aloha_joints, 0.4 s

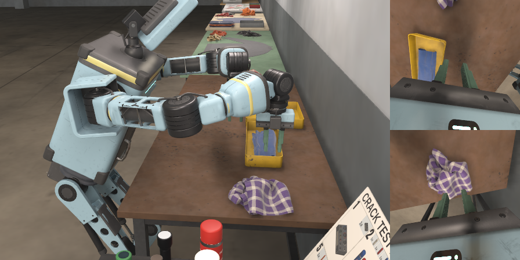R joints 122 35 -85 73 -87 101 -52, 608 -255 184, -1 -1 -100, 100 0 -1, 31. L joints 120 9 -79 86 94 -102 -11, 485 -15 192, -1 0 -100, -100 0 1, 31. Torso joints 419. Base. Camera 519 -1426 701, -12 92 -37, 99 12 -1
[2.100, 0.150, -1.381, 1.507, 1.649, -1.778, -0.196, 0.28, 2.131, 0.610, -1.481, 1.266, -1.524, 1.758, -0.906, 0.28, 0.419, 0.000, 0.000, 0.000]

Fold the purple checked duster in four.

[2.098, 0.149, -1.383, 1.497, 1.647, -1.777, -0.206, 0.28, 2.130, 0.601, -1.483, 1.249, -1.526, 1.756, -0.914, 0.28, 0.419, -0.088, -0.018, 0.000]
